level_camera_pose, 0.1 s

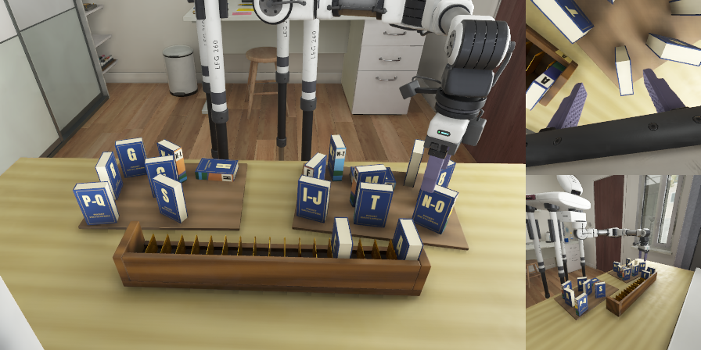R 302 379 519, 0 100 -1, 60 1 80, 76. Base. Camera 1259, -1 59 81, 100 2 0
R576595380500600499560501580076 B500500500

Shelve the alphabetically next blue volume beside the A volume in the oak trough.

R584596393500600500579500561076
